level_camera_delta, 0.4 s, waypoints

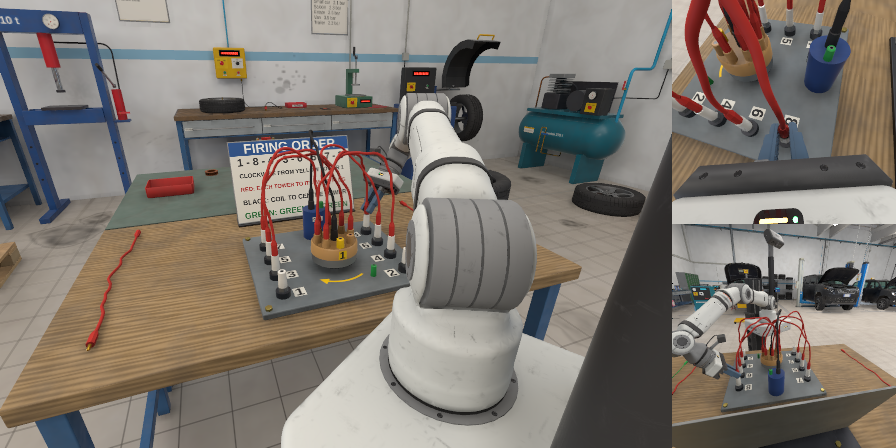R 96 378 972, -50 75 -43, -65 0 76, 13. Base. Camera 475, 0 40 91, 100 0 0

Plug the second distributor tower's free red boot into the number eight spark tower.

R500515501499501501487 B500500500
